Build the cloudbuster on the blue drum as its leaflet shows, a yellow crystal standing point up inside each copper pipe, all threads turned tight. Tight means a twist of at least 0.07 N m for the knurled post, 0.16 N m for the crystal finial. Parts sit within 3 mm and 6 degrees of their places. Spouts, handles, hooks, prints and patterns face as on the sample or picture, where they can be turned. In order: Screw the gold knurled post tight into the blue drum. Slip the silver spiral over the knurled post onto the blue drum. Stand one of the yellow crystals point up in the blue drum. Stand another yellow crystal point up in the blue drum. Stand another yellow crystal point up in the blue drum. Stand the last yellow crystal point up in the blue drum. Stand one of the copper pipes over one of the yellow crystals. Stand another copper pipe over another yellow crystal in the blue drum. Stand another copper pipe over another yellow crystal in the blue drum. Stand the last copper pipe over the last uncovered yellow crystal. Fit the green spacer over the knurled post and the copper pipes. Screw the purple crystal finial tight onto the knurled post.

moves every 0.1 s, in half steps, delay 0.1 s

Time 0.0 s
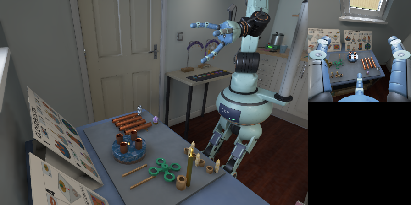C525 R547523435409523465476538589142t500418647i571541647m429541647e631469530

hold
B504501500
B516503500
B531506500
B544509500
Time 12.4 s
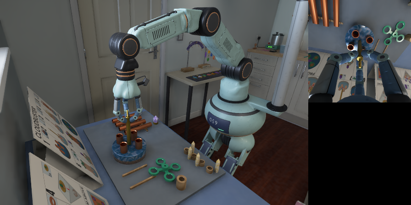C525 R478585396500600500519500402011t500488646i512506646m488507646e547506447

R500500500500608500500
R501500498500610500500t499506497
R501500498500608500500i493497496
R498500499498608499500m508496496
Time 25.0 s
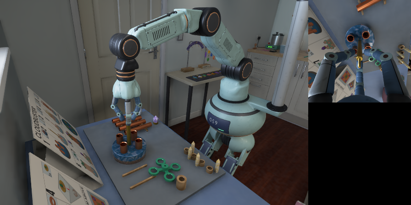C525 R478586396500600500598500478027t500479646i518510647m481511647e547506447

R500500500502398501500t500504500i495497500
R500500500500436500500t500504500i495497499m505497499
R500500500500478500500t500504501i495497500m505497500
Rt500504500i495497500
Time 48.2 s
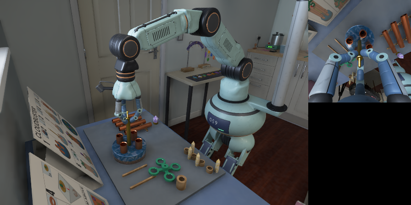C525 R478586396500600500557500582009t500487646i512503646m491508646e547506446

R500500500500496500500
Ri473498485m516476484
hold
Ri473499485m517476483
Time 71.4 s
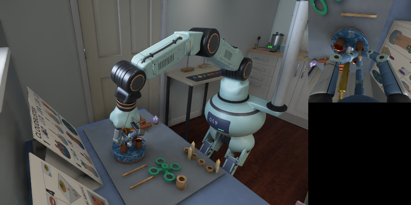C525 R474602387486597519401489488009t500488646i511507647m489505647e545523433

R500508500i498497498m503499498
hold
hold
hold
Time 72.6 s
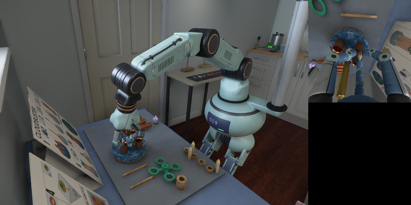C525 R474603387486597519401489488021t500481646i516509646m484509646e545524433

Rm499501500
hold
hold
R501480498
R505460496500498500500
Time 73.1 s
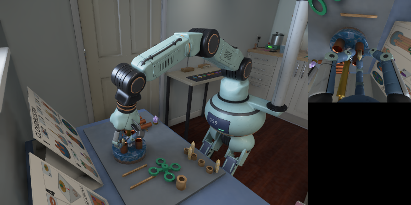C525 R474603387486597519401489488025t500480646i518510646m483510646e545524433

R525450477501490505500
R548452456503482511500
R573456441504474516500
R592466440505466519500
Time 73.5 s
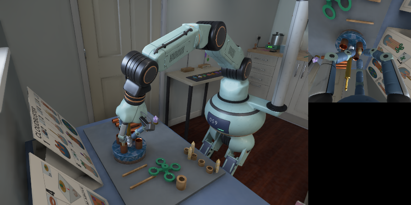C525 R481592380479596519404483478025t500480646i518510646m483510646e550517432

R603480453507460520500
R606494471508458518500
R601508496510458515500
R597518516509460512500
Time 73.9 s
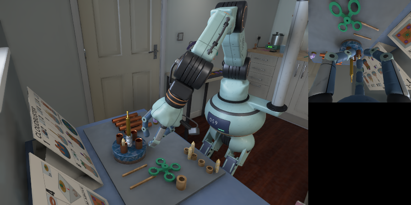C525 R503589371460590515418472450025t500480646i518510646m483510646e567502432

R592528537511460509500
R589532551510460506500
R588534564510460503500
R585532574510462499500
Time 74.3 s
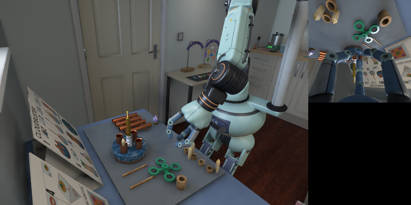C525 R522594379450586507440471426025t500480646i518510646m483510646e578490439

R579530580506464497500
R570528575505468496500
R546530549503480495500
R519530520502492497500
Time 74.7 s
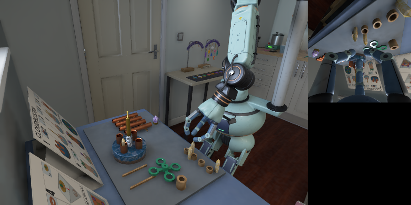C525 R539601395450587497461475412025t500480646i518510646m483510646e585480451

R504520505
R500508500
hold
hold
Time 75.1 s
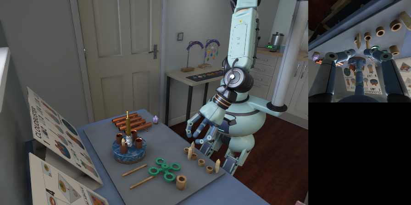C525 R540604396451587497462476411025t500480646i518510646m483510646e585481450

hold
R499512502
R498524503
R498530503
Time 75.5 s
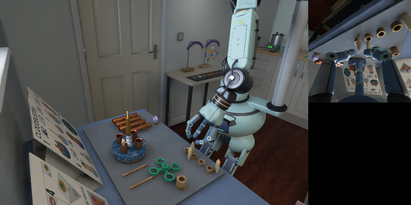C525 R540606397452587497462476411025t500480646i518510646m483510646e585481450

R499532502500498500500
R499528502
R500522500
R500512500
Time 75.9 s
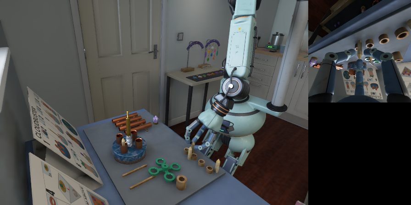C525 R539612397452587497463476410025t500480646i518510646m483510646e583484445

hold
hold
R500500500t500504500i496498500m504498500
hold
Rt500504500i496498500m504498500
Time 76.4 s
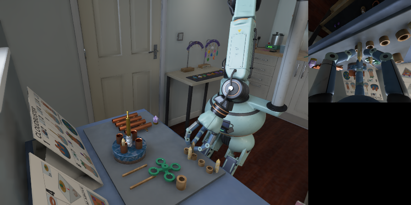C525 R540613397452587497463476410022t500481646i516509646m484509647e583485444

Rt500504500i496498500m504498500
Rt500504500i496498500m504498500
Rt500504500i496498500m504498500
Rt500504500i496497500m504497500
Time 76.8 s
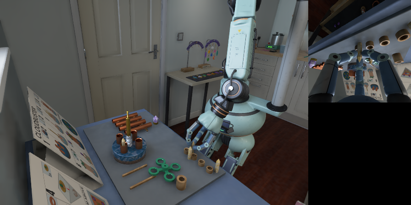C525 R540613397452587497463476410012t500486646i512507647m488507647e583485444

Rt500501499i497498498m503498498
Rt500503498i494496496m506496496
Rm506497496
Rt500504498i496497497m505498497
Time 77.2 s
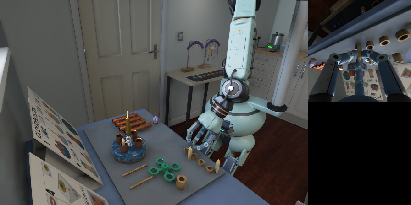C525 R540613397452587497463476410010t500486646i511507646m489506646e583485444

hold
hold
R499478502m504498498
R492456507503498499500
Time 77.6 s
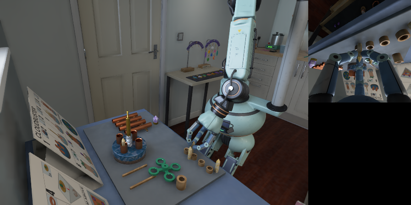C525 R540613397452587497463476410010t500487646i511507646m490506646e583485444

R474440522513490501500
R454434536523482500500
R443436543530478496500
R436442547532478493500
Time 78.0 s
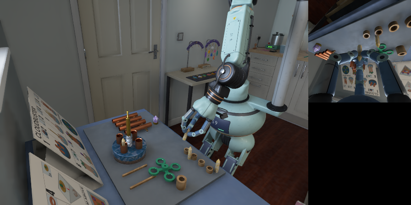C525 R532599403452588502471487405009t500487646i511506646m490506646e584479453

R435446546532476488500
R434452543530474485500
R434458538524472482500
R434464534522470478500
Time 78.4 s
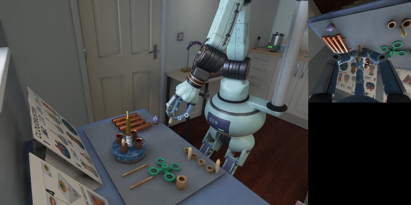C525 R518588412460591513489510401009t500487646i511506646m490506646e582477460

R435470529518466476500
R432476523515462474500
R431480516509460473500
R432486510504458472500
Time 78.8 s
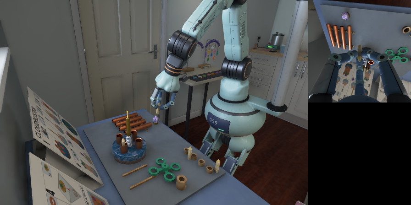C525 R504582418474595515518520404009t500487646i511506646m490506646e576479462

R432492502499452474500
R432500493493448475500i497496498
R430504481487442479500
R429510471483438481500
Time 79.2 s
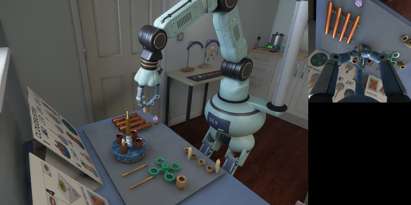C525 R490581418490599506554510417009t500487646i511506646m490506646e564485460

R430516462478434485500
R429522450474430490500
R433528443471430495500
R441534443470436499500
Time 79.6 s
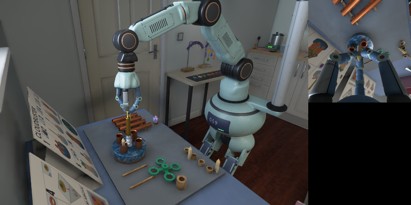C525 R475585408503599487588491453009t500487646i511506646m490506646e549498457

R463536460478458501500t500504498i496497499m502498499
R485534482489482503500
R499520495
hold
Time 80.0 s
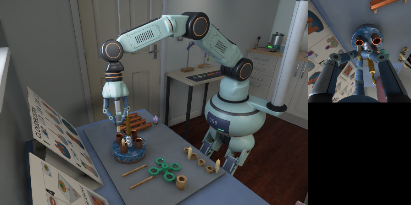C525 R468592401508597476597487478009t500487646i511506646m490506646e539510454

hold
hold
hold
R501502498505500499500
R501504494514500496500
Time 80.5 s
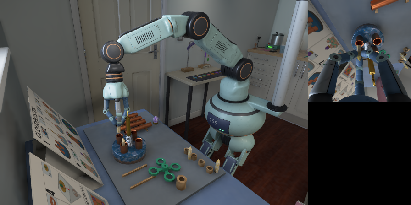C525 R468592400507597476597487478009t500487646i511506647m490506646e539510454

R500506493514500496500
R500510496508500498500
R500510500
R500512500
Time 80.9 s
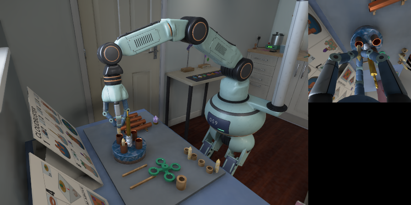C525 R468594400509598484596487477009t500487646i511506647m490506646e537514451

R500512500
R500512500
R500510500
R500512500
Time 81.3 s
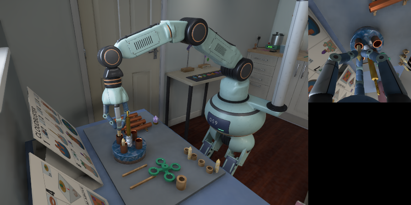C525 R468596400509598484596487477009t500487646i511506647m490506646e537515451

R500512500
R500512500
R500510500
R500510500
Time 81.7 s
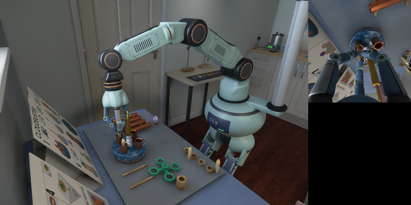C525 R468599400510598484596487477009t500487646i511506647m490506646e537516451

R500510500
R500512500
R500512500
R500512500
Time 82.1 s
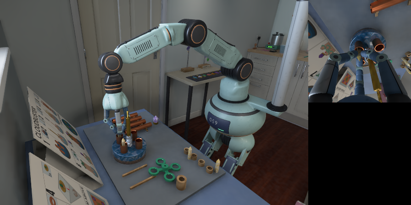C525 R468601400509598484596487477009t500487646i511506647m490506646e536517450

R500508500
R500504500i496497497m502498499
hold
hold
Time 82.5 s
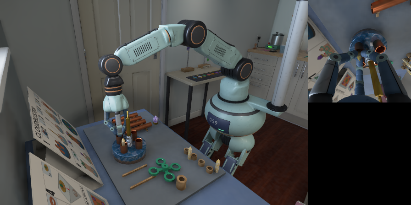C525 R468603400509598484596487477009t500487646i511506646m490506646e536517450

Rt500503498i497498498m501499499
Rt500501500i499499500m501500500
Rt500499500i501500500m499501500
Rt500497500i503501500m497502500
